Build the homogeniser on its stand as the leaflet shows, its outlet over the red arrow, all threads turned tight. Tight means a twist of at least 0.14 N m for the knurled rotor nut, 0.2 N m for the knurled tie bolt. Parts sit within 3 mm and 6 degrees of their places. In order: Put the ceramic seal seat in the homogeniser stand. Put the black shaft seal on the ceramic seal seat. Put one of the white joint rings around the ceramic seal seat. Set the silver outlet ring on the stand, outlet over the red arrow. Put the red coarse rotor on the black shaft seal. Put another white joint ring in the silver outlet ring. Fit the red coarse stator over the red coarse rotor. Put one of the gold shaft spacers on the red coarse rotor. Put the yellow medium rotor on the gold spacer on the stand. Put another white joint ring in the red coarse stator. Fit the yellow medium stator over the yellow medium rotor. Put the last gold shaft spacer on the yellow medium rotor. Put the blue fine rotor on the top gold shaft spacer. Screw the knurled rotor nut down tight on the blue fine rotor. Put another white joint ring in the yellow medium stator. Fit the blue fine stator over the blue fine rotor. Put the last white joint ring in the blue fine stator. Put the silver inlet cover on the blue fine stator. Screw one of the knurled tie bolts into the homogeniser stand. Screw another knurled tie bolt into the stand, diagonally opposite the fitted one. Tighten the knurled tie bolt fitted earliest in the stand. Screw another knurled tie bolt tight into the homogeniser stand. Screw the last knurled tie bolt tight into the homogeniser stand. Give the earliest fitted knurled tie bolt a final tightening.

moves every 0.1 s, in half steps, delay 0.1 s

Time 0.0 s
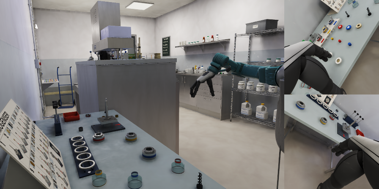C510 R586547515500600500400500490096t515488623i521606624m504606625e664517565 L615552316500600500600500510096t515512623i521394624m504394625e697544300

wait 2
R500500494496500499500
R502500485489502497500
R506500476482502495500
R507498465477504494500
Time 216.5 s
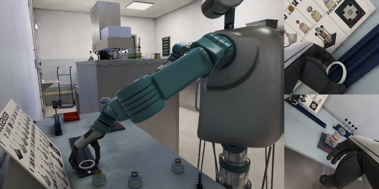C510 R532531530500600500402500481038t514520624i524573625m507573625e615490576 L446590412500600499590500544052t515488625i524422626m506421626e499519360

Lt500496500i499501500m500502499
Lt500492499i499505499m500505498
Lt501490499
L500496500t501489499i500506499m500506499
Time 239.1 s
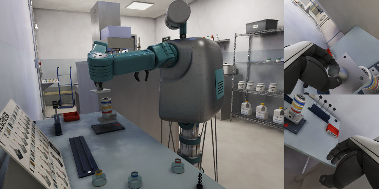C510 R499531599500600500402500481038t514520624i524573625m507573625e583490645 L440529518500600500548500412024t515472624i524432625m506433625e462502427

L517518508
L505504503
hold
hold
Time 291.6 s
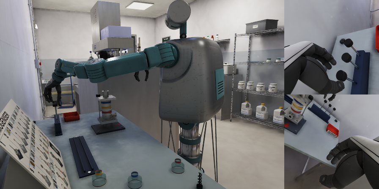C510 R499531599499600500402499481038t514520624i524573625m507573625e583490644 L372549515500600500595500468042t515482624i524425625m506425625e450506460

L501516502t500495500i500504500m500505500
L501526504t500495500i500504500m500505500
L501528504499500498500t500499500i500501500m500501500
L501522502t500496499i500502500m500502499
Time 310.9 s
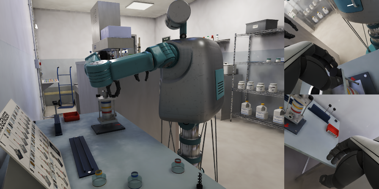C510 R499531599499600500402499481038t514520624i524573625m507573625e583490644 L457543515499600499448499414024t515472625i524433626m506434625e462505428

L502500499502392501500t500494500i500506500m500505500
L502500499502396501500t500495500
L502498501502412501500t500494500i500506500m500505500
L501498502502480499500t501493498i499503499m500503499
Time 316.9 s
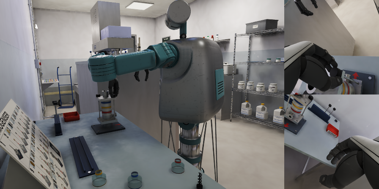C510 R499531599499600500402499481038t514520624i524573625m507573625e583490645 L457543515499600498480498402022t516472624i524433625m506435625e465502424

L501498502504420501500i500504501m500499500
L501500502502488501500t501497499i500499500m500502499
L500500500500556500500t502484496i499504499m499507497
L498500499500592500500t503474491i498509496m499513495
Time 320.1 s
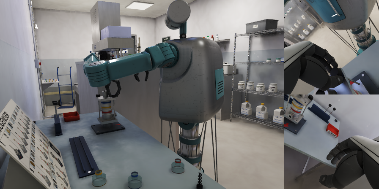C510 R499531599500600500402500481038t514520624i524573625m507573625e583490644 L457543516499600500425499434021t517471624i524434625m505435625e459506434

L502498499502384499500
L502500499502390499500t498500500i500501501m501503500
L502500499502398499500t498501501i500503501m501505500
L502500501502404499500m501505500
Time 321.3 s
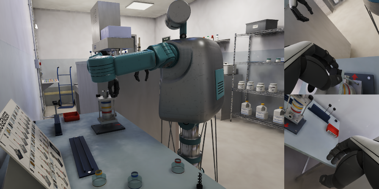C510 R499531599500600500402500481038t514520624i524573625m507573625e583490645 L457544515500600500442500419015t517468624i524438625m505437625e459506433

L501498502498624501500t500501500i499500500m500500499
L501498502498564501500t500501500i500499500m500499500
L501498502498468501500t499501500i500498500m500498500
L501500498499400502500t499500500
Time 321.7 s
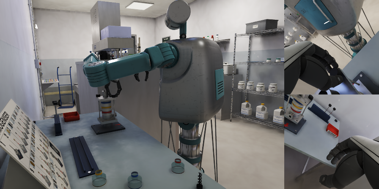C510 R499531599500600500402500481038t514520624i524573625m507573625e583490645 L457543516500600500406500465020t518471624i525436625m506436625e455508443

L501500496500380500500m500498500
L502500499500380500500e549458403
L501500502500384500500
L502500499502392499500t498496500i499504500m501504500
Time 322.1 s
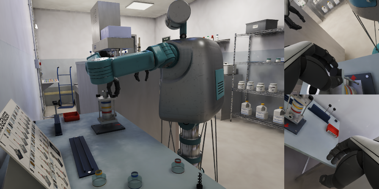C510 R499531599499600500402499481038t514520624i524573625m507573625e583490645 L457543515500600499454499411021t517471624i525435625m506434625e462503428

L502500499502398499500t498500500
L502498501502404501500i499499500m501504500
L501498502502458501500t501492498i499503499m500504498
L498500499502532499500t503479493i499508497m499508496
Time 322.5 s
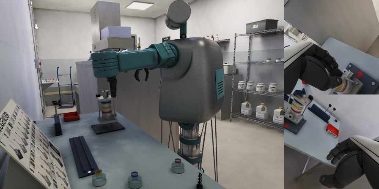C510 R499531599499600500402499482038t514520624i524573625m507573625e583490645 L458543516500600499526499403020t515472625i524436625m507436626e467499420

L498500499499582498500t504472490i498512496m499512494
L498500501500600500500t502477492i498510497m499510496
L499500502500608500500t501475490i498513495m499512494
L499500502500614500500t500472488i498515495m499513494
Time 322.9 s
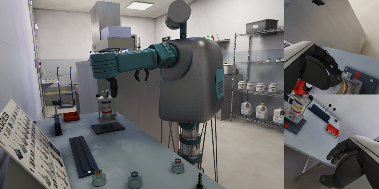C510 R499531599499600500402500481038t514520624i524573625m507573625e583490645 L458543515500600499484499401016t518468624i523437625m506437625e465500422

L499498502500620500500t500476491i498513496m500511495e450532589
L499498502500626500500t500490497i499505499m501505499
L501498504500620500500t500501500i500499500m501500500
L501498502499546498500t500502500i500499500m500499500
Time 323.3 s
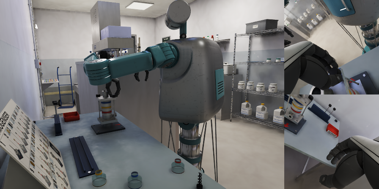C510 R499531599500600500402500481038t514520624i524573625m507573625e583490645 L457543515500600501410500456017t519468624i524436625m506437625e454508445

L502500499498452501500t499502500i500498500m500498500
L501500498498392501500m500498500
L501500498500380500500e546464399
L502498499502416499500
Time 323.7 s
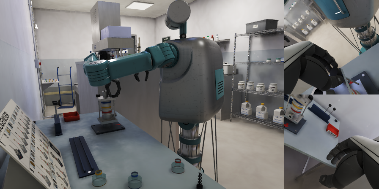C510 R499531599499600500402499481038t514520624i524573625m507573625e583490645 L457543515500600499431499428022t518471624i524434625m506434625e460505432

L502498501502464499500
Li500501500
hold
hold
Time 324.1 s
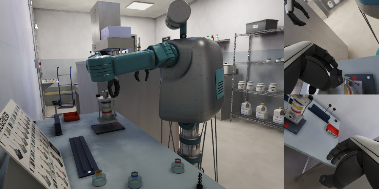C510 R499531599500600500402500481038t514520624i524573625m507573625e583490645 L458543516500600500452500412022t518471624i524434625m506434625e462503428

L500500500500456500500
L500502500498412501500t497501500i500501500
L501500498500398500500i500505500m501504500
L502498499502402499500i499500500
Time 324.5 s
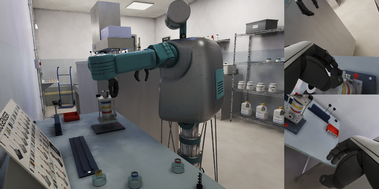C510 R499531599500600500402500481038t514520624i524573625m507573625e583490644 L457543515500600499490499401022t517472624i524435625m506434625e466499421

L501498502502420499500i500499500m500502500
L498500501502486499500t500489497i499506498m499505497
L499502498500554500500t502477492i499512496m499510495
L498500499500592500500t502474491i498513496m499511495
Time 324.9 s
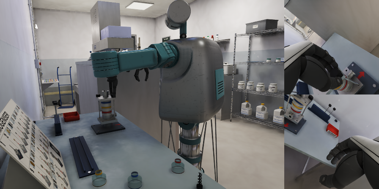C510 R499531599500600500402500481038t514520624i524573625m507573625e583490645 L458543516500600500526500404020t516471624i524436625m506436625e467498420

L498500501500604500500t502474490i498514495m500512494
L498500501500610500500t502474490i497515495m500513494
L499500502500618500500e452532578
L499500502499624498500t501482494i498509497m500509497
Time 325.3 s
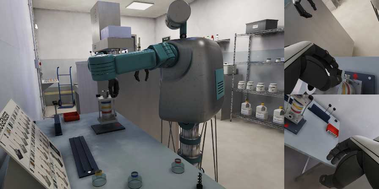C510 R499531599499600500402500481038t514520624i524573625m507573625e583490644 L457543515499600500458499409016t516468623i524438625m506437624e463503427

L499498502499626498500t500496499i500502500m500502500
L501498502500596500500t500501500i501499500m500499500
L501500502500506500500t500501500i500499500m500499500
L502500499498422501500t499501499i500499499m500498499
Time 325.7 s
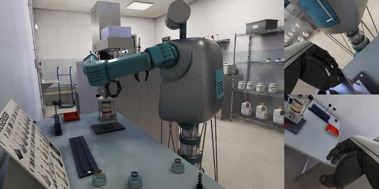C510 R499531599500600500402500482038t514520624i524573625m507573625e583490645 L457543516500600501405500468019t517470624i524436626m506436625e454508446

L501500496498384501500e542470401
L501500498500378500500
L500498500502384499500
L501498502502390499500t499501501i499498501m500500501
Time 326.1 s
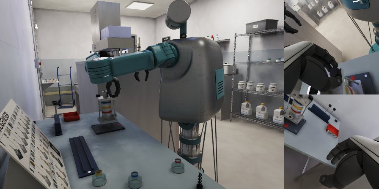C510 R499531599499600500402499481038t514520624i524573625m507573625e583489644 L457543515499600499447499415022t516471623i524435625m506434624e461503430

L502500501502396499500t499499501m500503501
L502500499502402501500
L502498499502432501500t499497501m500504500
L501498502502502499500t500496501m500499500
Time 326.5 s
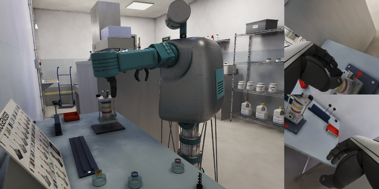C510 R499531599500600500402500481038t514520624i524573625m507573625e583490644 L458543515499600500525500403022t515471624i524433626m506435626e467498420

L498500501499564498500t500497499i500503499m500502499
L498500501499594498500t502486495i499509498m500508497
L498500501500604500500t502476490i499514496m499514494
L501500502500612500500t503472488i498515495m499515493
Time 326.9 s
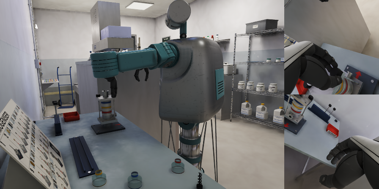C510 R499531599500600500402500481038t514520624i524573625m507573625e583490644 L457543515500600499482499402018t516469624i523435625m506436625e464501424

L501500502500618500500t502472488m499515493e451530583
L501498502500624500500t501484495i499508498m500508497
L502498501500626500500t500499500i500501500m500501500
L502498501500580500500t500501500i500499500m501499500
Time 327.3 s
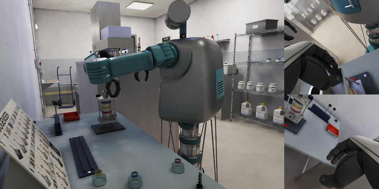C510 R499531599500600500402500481038t514520624i524573625m507573625e583490644 L457543516500600500421500439016t516468624i524436625m506437625e457506437

L502500499498486501500t500501500i500498500m500498500
L501500498499410502500t499500499
L501500496498380501500
L499500498500378500500e549460403
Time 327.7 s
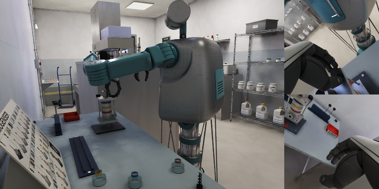C510 R499531599499600500402499481038t514520624i524573625m507573625e583490645 L457543516500600500418500443022t516471624i524434625m506435625e456507439

L500500500500382500500
L502500499502390501500t499499501i500503500m501500500
L502500499502396501500t499500501i500504500
L501498502502402501500t500502501i500505500
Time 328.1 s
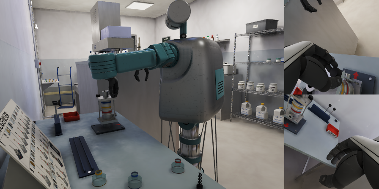C510 R499531599499600500402499481038t514520624i524573625m507573625e583490645 L457543515500600499487499401021t516471624i524434625m506435625e465499422

Lt500495499i499502499m500503499
L498500501502518499500t502483495i498507498m499509497
L499500498500574500500t502478492i498508497m499510496
L498500499500598500500t502479492i499510496m499510496
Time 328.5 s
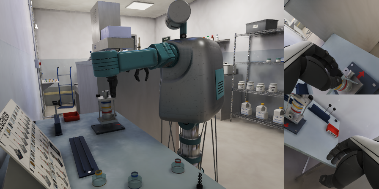C510 R499531599500600500402500482038t514520624i524573625m507573625e583490645 L458543516500600499521499402018t515470624i524437625m506436625e467498420

L498500501500606500500t501478492i498512496m500511496
L499498502502612499500t501476490i498514495m500512495
L499498502502620499500e450530587
L499498502500624500500t500488496i499506498m500506498
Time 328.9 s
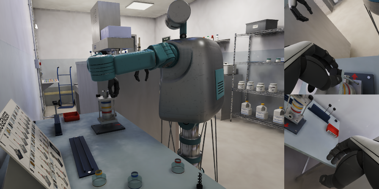C510 R499531599500600500402500481038t514520624i524573625m507573625e583490644 L457544515500600500442500419016t517468624i524437625m506437625e459504433

L501498502498626501500t500501500i500499500m499500500
L501498502498564501500m500499500
L501498502498468501500t500501500i500498500m500498500
L501498498500400500500i500499500
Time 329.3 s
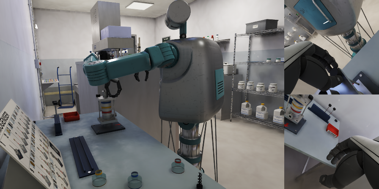C510 R499531599500600500402500481038t514520624i524573625m507573625e583490645 L457543516500600500406500465020t518471624i524435625m506436625e455507443

L501500498500378500500e546466398
L502500499500380500500
L501498502502386499500
L502500499502392499500t498501500i500499500m500499500
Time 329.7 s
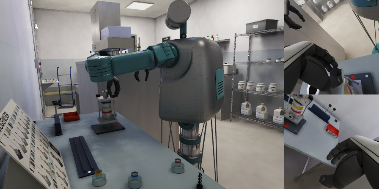C510 R499531599499600500402499481038t514520624i524573625m507573625e583490645 L457543515499600499463498407021t517471624i524434625m506434625e464500424

L502500499502398501500t499492498i499503499m500503499
L502498501502404501500t501481494i498509498m500509497
L501498502504458499500t503471489i498515496m500514495
L501498502502532499500
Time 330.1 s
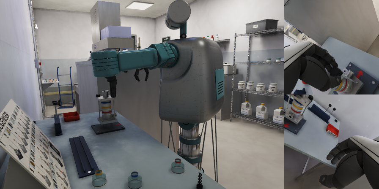C510 R499531599500600500402500481038t514520624i524573625m507573625e583490645 L458544515500600499526499403018t515469623i524435625m506435624e467498420

L499498502500582500500t504472489
L499498502500598500500m499513495
L501498502500602500500
L501498502499610498500i497514495
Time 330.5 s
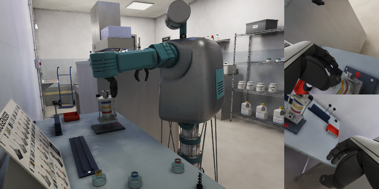C510 R499531599500600500402500481038t514520624i524573625m507573625e583490645 L457543515499600499485499401016t515468624i524436625m506437625e465500422

L501498502499620498500t503475490i498512496m500511495e449530590
L501498502499624498500t501488496i499506498m500505498
L502498501500622500500t500501500i501500500m500499500
L502498501500556500500i500499500m500499500
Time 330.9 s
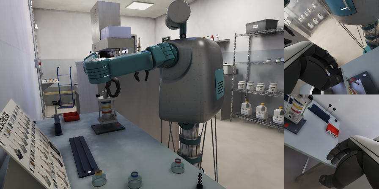C510 R499531599500600500402500482038t514520624i524573625m507573625e583490645 L457543516500600500417500444016t515468624i524436625m506437625e456506439

L502500499498460501500t500501500i500498500m500498500
L501500498498396501500t499500500i500498500m500498500
L501500498500378500500m500499500e546466399
L502498499500380500500
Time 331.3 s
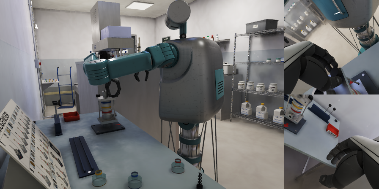C510 R499531599499600500402499481038t514520624i524573625m507573625e583490645 L457543516499600500429499429022t515471624i524434625m506434625e459504432

L502498499502388499500t500500499i500501500
L502500499502396499500t500496500i499504500m501503500
L502500499502400499500t500501500m501504500
L502500501502406499500i499505500
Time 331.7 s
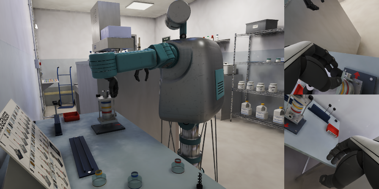C510 R499531599499600500402499481038t514520624i524573625m507573625e583490645 L457543515499600499500499400020t515470624i524435625m506435625e467498421

L501500502502458499500t501493498i499503499m500503499
L498500499502532499500t502481494i499508497m499508496
L497500497500580500500t504470489i498512495m499513494
L498498499500598500500i498514495m499513494
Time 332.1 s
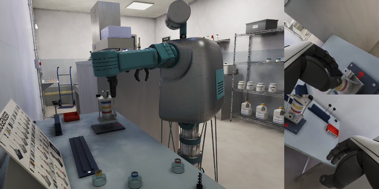C510 R499531599499600500402499481038t514520624i524573625m507573625e583490645 L458543515500600500511500401017t516469624i524437625m506436625e467498421

L498498501500602500500t502473489m499514494
L499498502502576499500t501473489i498515495
L501498502502536499500
hold
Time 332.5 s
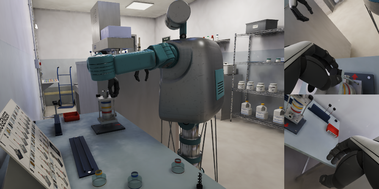C510 R499531599500600500402500481038t514520624i524573625m507573625e583490645 L457543515500600500454500411016t517468624i524438625m506437625e462502427

Lt500474489i497513495
Lt499481493i498509497m500510496
L499498502500516500500t500478491i497510496m500511495e491498513
L499498502498560501500t500475490i498512495m500513494
